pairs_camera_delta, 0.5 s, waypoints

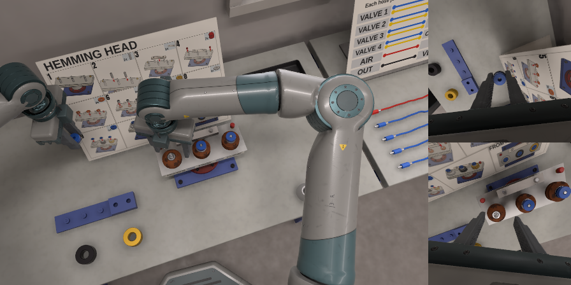R -110 19 840, 0 38 92, 98 18 -7, 69. L -372 -9 840, -1 38 93, -7 -92 38, 28. Base. Camera 959, 0 -38 -93

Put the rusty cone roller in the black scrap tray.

R: position x=-10 y=+5 z=+2 rotation rx=+0.0 ry=-0.3 rz=+0.4 | L: rotation rx=-0.2 ry=+0.0 rz=+0.4 grip=-7 | base forward=+0 left=+0 turn_left=+0.0
